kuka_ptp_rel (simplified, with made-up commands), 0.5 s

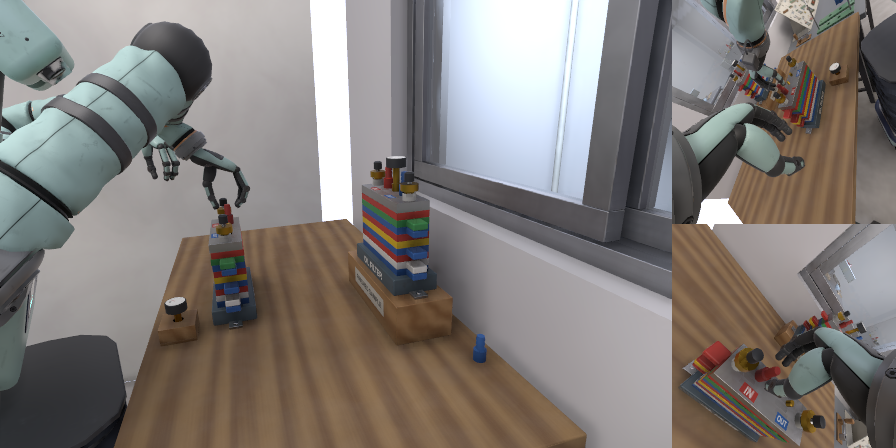R joints 146 15 -93 84 -118 110 -105, 454 132 999, -2 -8 -100, 95 -30 0, 30, tips 12 18 104, 20 60 105, 5 60 105. L joints 99 127 -64 122 -63 83 117, 371 340 1042, 0 0 -100, -50 87 0, 34, tips 13 -16 104, 20 -62 105, 5 -63 105. Torso joints 137. Base. Camera 222 -668 1180, 50 82 -28, 84 -53 -5

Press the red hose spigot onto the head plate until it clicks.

R: PTP_REL {A1 -1.98, A2 4.67, A3 0.86, A4 2.88, A5 -1.90, A6 -3.81, A7 3.19}
R: GRIP(31.4)
R: SET_index({index_x 0.0, index_y 1.2, index_z 0.0})
L: PTP_REL {A1 0.00, A2 0.05, A3 -0.03, A4 -0.02, A5 0.03, A6 0.01, A7 -0.08}
L: GRIP(34.5)
